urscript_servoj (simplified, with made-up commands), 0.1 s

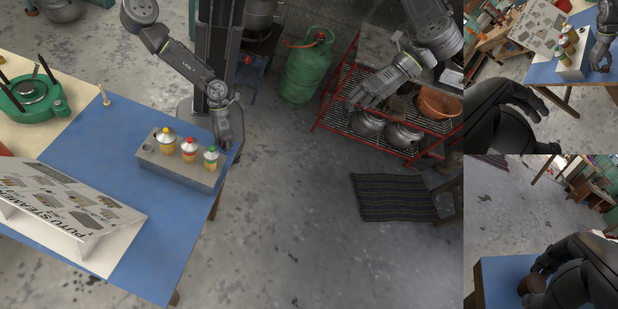R joints 64 14 -110 74 25 -43 80, 533 14 31, 0 0 -100, 94 35 0, 23, tips 13 21 105, 20 56 106, 5 57 106, -8 34 55, -18 33 50. L joints 93 52 -93 63 123 -70 -60, 605 320 347, 0 0 -100, -42 91 0, 32, tips 13 -17 105, 20 -62 105, 5 -62 105, -8 -34 56, -18 -33 50. Torso joints 830. Base. Camera 1053 -87 805, -52 14 -84, 4 99 14
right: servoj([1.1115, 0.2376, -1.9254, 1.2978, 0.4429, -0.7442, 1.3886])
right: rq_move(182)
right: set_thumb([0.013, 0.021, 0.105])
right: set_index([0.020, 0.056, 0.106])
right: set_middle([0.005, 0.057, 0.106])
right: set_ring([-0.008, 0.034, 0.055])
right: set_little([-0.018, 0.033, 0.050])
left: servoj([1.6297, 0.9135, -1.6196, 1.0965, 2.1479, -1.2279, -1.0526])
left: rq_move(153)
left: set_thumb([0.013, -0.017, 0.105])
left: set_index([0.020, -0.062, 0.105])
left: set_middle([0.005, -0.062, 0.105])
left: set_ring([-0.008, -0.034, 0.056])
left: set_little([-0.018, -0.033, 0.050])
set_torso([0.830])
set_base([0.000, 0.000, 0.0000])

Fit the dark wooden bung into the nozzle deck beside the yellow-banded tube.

right: servoj([1.1121, 0.2369, -1.9243, 1.2987, 0.4444, -0.7491, 1.3906])
right: rq_move(235)
right: set_thumb([0.015, 0.040, 0.099])
right: set_index([0.019, 0.048, 0.103])
right: set_middle([0.005, 0.050, 0.103])
right: set_ring([-0.008, 0.034, 0.052])
right: set_little([-0.018, 0.033, 0.049])
set_base([0.000, 0.000, 0.0002])
